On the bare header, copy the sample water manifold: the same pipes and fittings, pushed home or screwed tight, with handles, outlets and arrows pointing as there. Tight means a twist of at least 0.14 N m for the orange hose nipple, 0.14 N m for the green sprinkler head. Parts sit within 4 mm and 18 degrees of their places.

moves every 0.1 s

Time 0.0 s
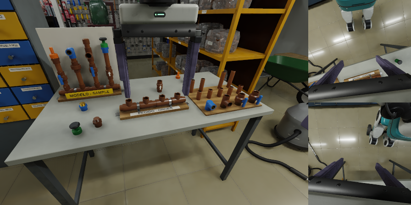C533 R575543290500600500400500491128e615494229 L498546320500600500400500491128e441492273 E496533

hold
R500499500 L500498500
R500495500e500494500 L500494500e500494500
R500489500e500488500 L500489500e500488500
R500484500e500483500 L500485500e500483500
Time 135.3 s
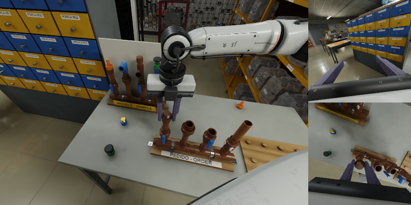C545 R507602324500600500600500499039e582530321 L350596258442521578580500560128e435600149 E476545

hold
hold
R500503500500500500510
R500501500500500500523
R500500500
hold
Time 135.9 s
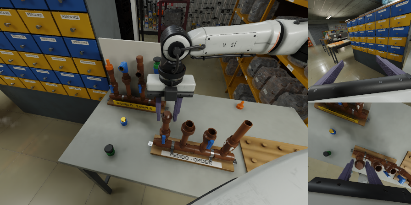C545 R507601324500600500600500499057e582530321 L350596258442521578580500560128e435600148 E476545

hold
hold
hold
R500492500e502492498
R500483500e501490498
R498476501500499500500e499491499
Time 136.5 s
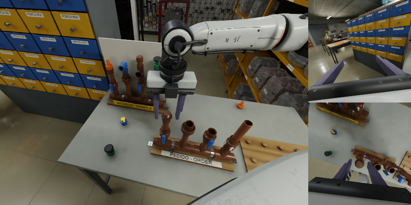C545 R507598324500600500600500499062e583527320 L350596258442521578580500560128e435600149 E476545

R494475504500497500500e495489500
R483482512501495500500
R469490520502492501500
R460500525503489501500
R457507528503488501500
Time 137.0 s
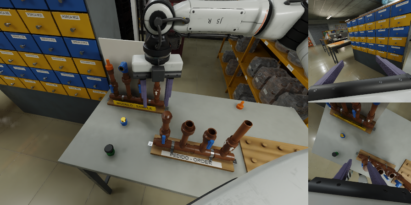C545 R495590332498600503599501511062e571524323 L350596258442521578580500560128e435600149 E476545

R456511530504486502500
R455514530504485502500
R457519529505484502500
R459524527505484503500
R463530525505484503500
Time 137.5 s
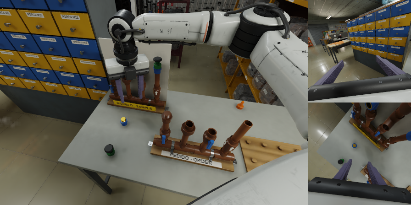C545 R471599347494600508592502539062e548530326 L350596258442521578580500560128e435600149 E476545

R467536523505484502500
R472543519505484502500
R477548515505484502500
R484551511505485503500
R489551508504487503500
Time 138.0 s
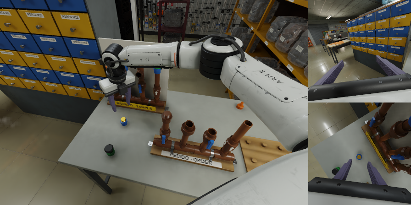C545 R456623356488599512576501565062e535544324 L350596258442521578580500560128e435600149 E476545

R493547505503489502500
R496540503503492501500
R498528502502495501500
R499516501501497501500
R500507500
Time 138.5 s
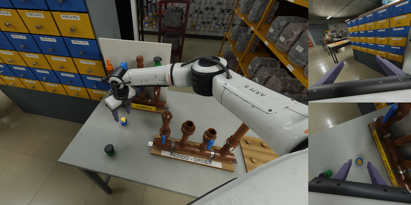C545 R454641358484598514566500575062e532554322 L350596258442521578580500560128e435600148 E476545

R500503500
hold
hold
hold
R500506500
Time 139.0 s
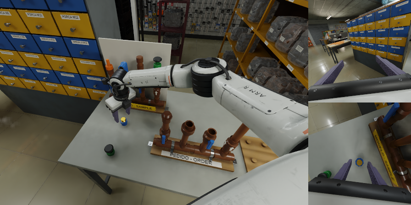C545 R454642358484598514566500575062e532555322 L350596258442521578580500560128e435600149 E476545

R500513500
R500519500
R499522501
R500519501
R500512500501500500500
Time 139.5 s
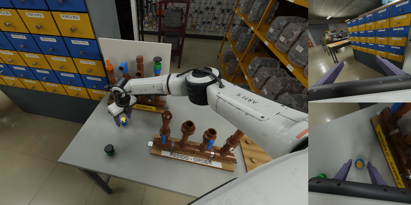C545 R454652358484598513566500575062e529560320 L350596258442521578580500560128e435600148 E476545

R500506500
hold
hold
R500500500500500500460
R500500500500500500460
R500499500500500500460
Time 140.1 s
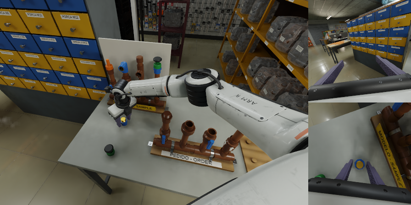C545 R454653358484598514566500575043e529561320 L350596258442521578580500560128e435600149 E476545

R500499500500500500460
R500500500500500500490
R500500500500500500490
R500499500500500500490
R500494500
R500489500
R500487500
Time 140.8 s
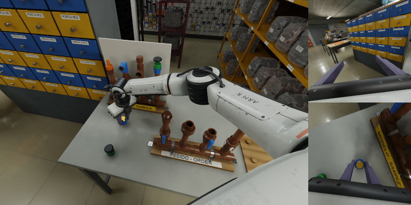C545 R454650358484598515566500575039e530560321 L350596258442521578580500560128e435600148 E476545

R500489500
R500494500
hold
hold
R500492500e501492502
